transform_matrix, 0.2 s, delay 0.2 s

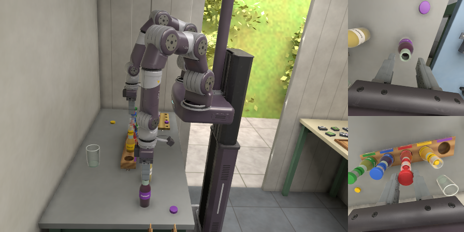R 354 -62 231, -1 0 -100, 0 100 0, 31. L 258 379 156, 0 -1 -100, 0 100 -1, 46. Base. Camera 245 1191 744, -9 -92 -39, -99 6 8
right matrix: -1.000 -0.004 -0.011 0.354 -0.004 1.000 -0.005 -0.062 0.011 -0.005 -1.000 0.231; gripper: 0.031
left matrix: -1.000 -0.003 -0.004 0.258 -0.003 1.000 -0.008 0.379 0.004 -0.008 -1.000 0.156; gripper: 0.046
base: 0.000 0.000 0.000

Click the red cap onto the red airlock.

right matrix: -1.000 -0.003 -0.009 0.353 -0.003 1.000 -0.008 -0.062 0.009 -0.008 -1.000 0.221; gripper: 0.001
